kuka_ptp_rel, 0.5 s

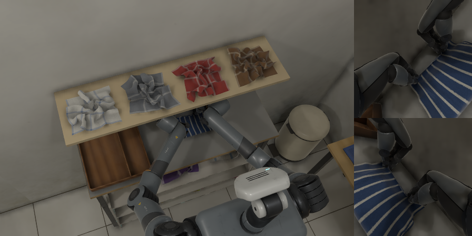R joints 27 12 -23 76 17 -54 7, 678 -116 29, 8 3 -100, 94 34 8, 0, tips 15 40 125, 24 50 125, 6 51 126, -13 48 121. L joints 40 16 -48 69 18 -48 34, 682 7 34, 8 -4 -100, -93 35 -9, 0, tips 16 -41 125, 24 -53 126, 6 -50 126, -13 -48 121. Torso joints 645. Base. Camera -73 291 1501, 44 -19 -88, -34 -94 3

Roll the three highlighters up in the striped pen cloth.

R: PTP_REL {A1 0.82, A2 0.01, A3 0.06, A4 -0.91, A5 1.07, A6 -0.68, A7 -0.46}
R: GRIP(0.2)
R: SET_thumb({thumb_x -2.6, thumb_y -20.8, thumb_z 7.4})
R: SET_index({index_x 1.4, index_y 14.4, index_z 5.0})
R: SET_middle({middle_x 0.0, middle_y 10.0, middle_z 3.1})
R: SET_ring({ring_x -0.1, ring_y 5.7, ring_z 0.0})
L: PTP_REL {A1 1.14, A2 -0.55, A3 -0.09, A4 -1.56, A5 1.59, A6 -0.75, A7 -0.89}
L: GRIP(0.4)
L: SET_thumb({thumb_x -1.0, thumb_y 13.4, thumb_z 2.6})
L: SET_index({index_x 1.0, index_y -8.9, index_z 1.7})
L: SET_middle({middle_x 0.0, middle_y -8.0, middle_z 1.3})
L: SET_ring({ring_x -0.1, ring_y -5.2, ring_z 0.0})
